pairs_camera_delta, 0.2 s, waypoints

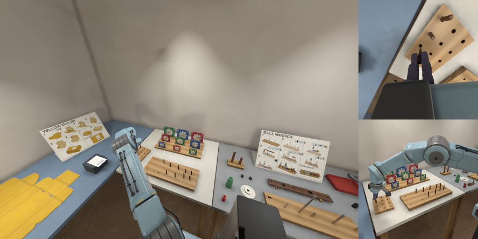R -400 243 1034, -12 72 68, 90 -21 37, 6. Base. Camera 817, 0 -87 -50

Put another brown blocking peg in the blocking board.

position x=+21 y=-21 z=-31 rotation rx=-0.1 ry=+0.0 rz=-0.1 grip=-6 | base forward=+0 left=+0 turn_left=+0.0
